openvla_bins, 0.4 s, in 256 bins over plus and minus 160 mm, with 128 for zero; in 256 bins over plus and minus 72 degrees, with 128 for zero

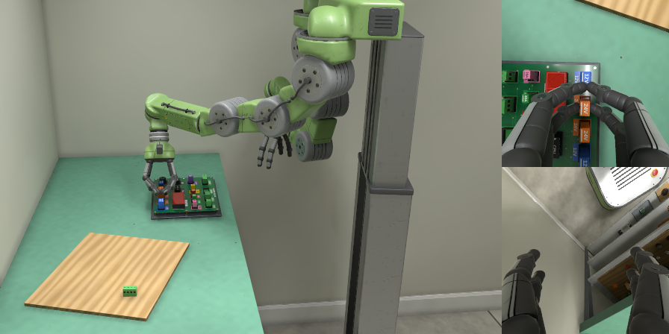R 87 -32 2161, -2 93 36, -54 30 -79, 126, tips 18 -74 147, 18 74 147, -18 74 147, -18 -74 147. L -272 73 1823, 4 100 -4, -99 3 -13, 0, tips 18 9 144, 18 -5 142, -18 -14 146, -18 13 146. Base. Camera 805, 2 -93 -37

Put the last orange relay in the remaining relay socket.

128 128 128 128 128 128 255 128 128 128 128 128 128 128 128 128 128 128 128 128 134 129 128 127 128 0 128 128 128 128 127 128 128 127 128 128 129 128 128 128 128
